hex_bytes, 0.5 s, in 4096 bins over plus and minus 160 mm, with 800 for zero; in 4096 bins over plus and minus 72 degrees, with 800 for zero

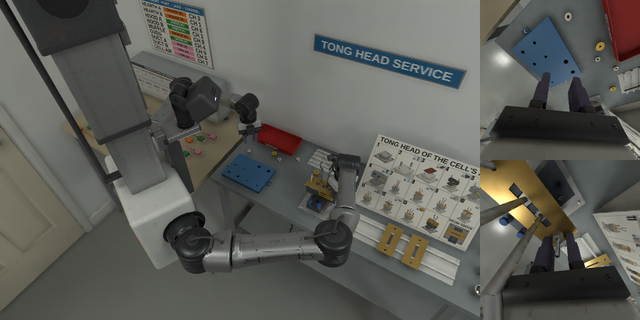R 283 1085 787, -3 100 7, 89 0 46, 23. L -46 1039 1063, 0 100 -4, 98 1 19, 34. Base. Camera 1215, -6 74 67, 100 8 0

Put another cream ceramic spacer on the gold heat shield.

47289479A7BB91B977541777D34AB47EA7CB644A39800800800
